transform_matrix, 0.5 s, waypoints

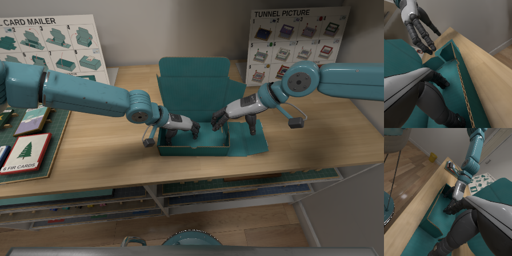R 448 -129 107, 0 0 -100, 17 99 0, 96, tips 15 -13 123, 21 105 125, 4 106 126. L 469 34 16, 1 -1 -100, -34 94 -1, 80, tips 15 1 124, 21 -92 126, 4 -96 125. Base. Head 0 54. Camera 146 0 535, 58 0 -81, 0 -100 0
right matrix: -0.985 0.172 -0.002 0.448 0.172 0.985 0.000 -0.129 0.002 0.000 -1.000 0.107; gripper: 0.096; thumb: 0.015 -0.013 0.123; index: 0.021 0.105 0.125; middle: 0.004 0.106 0.126
left matrix: -0.942 -0.336 0.005 0.469 -0.336 0.942 -0.009 0.034 -0.002 -0.010 -1.000 0.016; gripper: 0.080; thumb: 0.015 0.001 0.124; index: 0.021 -0.092 0.126; middle: 0.004 -0.096 0.125
base: 0.000 0.000 0.000
head: 0.000 0.949

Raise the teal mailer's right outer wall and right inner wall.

right matrix: -0.931 0.357 0.075 0.460 0.365 0.921 0.135 -0.182 -0.020 0.153 -0.988 0.100; gripper: 0.076; thumb: 0.015 0.003 0.124; index: 0.021 0.092 0.125; middle: 0.004 0.090 0.126
left matrix: -0.942 -0.334 -0.001 0.467 -0.334 0.942 0.002 0.037 0.000 0.002 -1.000 0.007; gripper: 0.079; thumb: 0.015 0.000 0.124; index: 0.021 -0.094 0.125; middle: 0.004 -0.094 0.125
